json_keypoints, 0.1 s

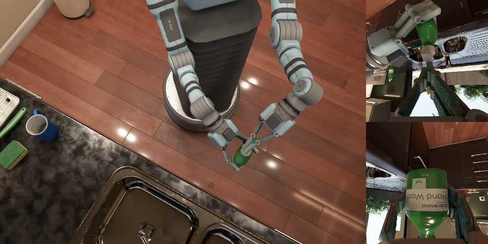R 626 -77 113, 75 44 -50, -50 86 0, 75. L 615 -84 243, 32 -73 -60, 92 39 1, 0. Camera 778 -322 1141, -31 8 -95, 28 96 -1
{"right": {"points": [536.1, -129.6, 172.9, 649.6, -118.5, 112.5, 601.8, -36.2, 112.7]}, "left": {"points": [576.7, 4.3, 315.3, 624.0, -79.7, 243.2, 605.6, -87.5, 242.9]}}

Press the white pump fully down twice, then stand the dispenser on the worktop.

{"right": {"points": [533.4, -132.5, 179.7, 644.7, -118.3, 119.3, 602.2, -43.8, 119.5]}, "left": {"points": [574.1, 2.9, 340.6, 620.2, -80.2, 266.8, 601.8, -88.0, 266.7]}}
